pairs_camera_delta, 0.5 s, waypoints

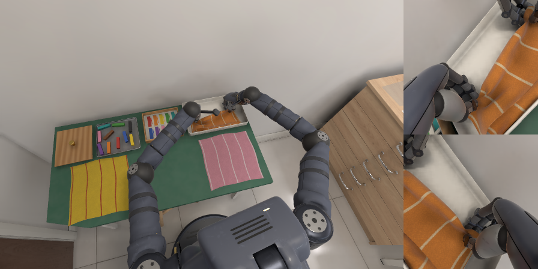R 142 -127 1097, 2 53 85, -58 -69 44, 2, tips 16 42 122, 21 58 124, 4 60 124, -13 57 122, -28 59 109. L -29 -71 1060, -3 57 82, -3 82 -57, 0, tips 15 -44 122, 21 -56 125, 4 -55 125, -13 -52 122, -27 -54 109. Base. Camera 924, 3 -47 -88

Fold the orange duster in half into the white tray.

R: position x=+3 y=-4 z=-18 rotation rx=+0.7 ry=-0.1 rz=+0.1 grip=-2 thumb thumb_x=+0 thumb_y=+4 thumb_z=-2 index index_x=+0 index_y=-4 index_z=-1 middle middle_x=+0 middle_y=-1 middle_z=-1 ring ring_x=+0 ring_y=+1 ring_z=+0 little little_x=+0 little_y=+0 little_z=+0 | L: position x=+3 y=-4 z=-19 rotation rx=+0.6 ry=-0.2 rz=+0.1 grip=+1 thumb thumb_x=+1 thumb_y=+2 thumb_z=+0 index index_x=+0 index_y=+3 index_z=-1 middle middle_x=+0 middle_y=+0 middle_z=+0 ring ring_x=+0 ring_y=+2 ring_z=+0 little little_x=+0 little_y=+2 little_z=+0 | base forward=+1 left=+0 turn_left=+0.0
